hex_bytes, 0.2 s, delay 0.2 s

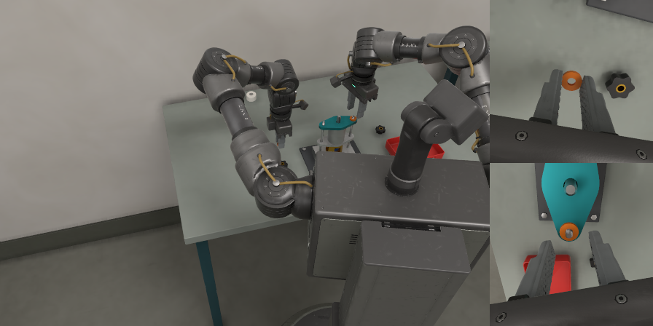R 314 964 1080, 0 100 1, -47 0 88, 38. L 81 1114 1094, 0 100 0, 23 0 -97, 21. Base. Camera 1172, -3 74 67, 100 4 0

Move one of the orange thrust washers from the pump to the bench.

800800800800800800A817F47FF833800800800E26800800800
